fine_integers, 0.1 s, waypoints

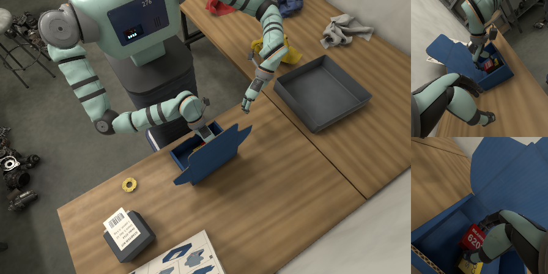R 456 14 900, -1 0 -100, 100 8 -1, 44, tips 13 9 104, 18 65 105, 4 66 105. L 434 208 990, 1 0 -100, -40 92 -1, 44, tips 13 -11 105, 18 -68 105, 3 -68 105. Base. Camera 791 -159 1710, -41 19 -89, 53 84 -6
45607,1354,89964,-21333,-23018,63,4356,1301,946,10439,1815,6540,10538,371,6584,10480,43397,20770,98967,-6438,30630,-75,4373,1274,-1128,10463,1778,-6755,10539,342,-6768,10531,0,0,0

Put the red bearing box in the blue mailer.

45404,3846,86964,-21314,-23016,-20,2918,1381,2116,10331,1785,5723,10434,370,6167,10393,43392,20741,98953,-6324,30603,-99,4417,1283,-1168,10477,1775,-6777,10541,338,-6747,10527,4,-12,-1
